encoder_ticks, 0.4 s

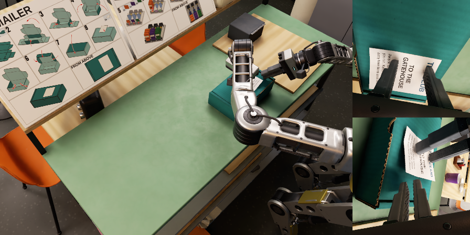R joints 37 31 -49 129 26 -76 123, 450 -34 93, 66 44 -61, 50 34 80, 9. L joints 87 26 -87 82 97 -76 -39, 505 40 81, 2 -31 -95, 100 -6 4, 40. Torso joints 384. Base. Camera 183 797 925, 38 -44 -81, -76 -65 0
2467,2401,1494,3515,2342,1181,3450,9,3039,2340,1054,2982,3148,1188,1610,40,384,0,0,2048

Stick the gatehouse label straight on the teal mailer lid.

2477,2419,1501,3457,2426,1205,3390,9,3035,2338,1052,2975,3146,1191,1605,40,384,0,0,2048
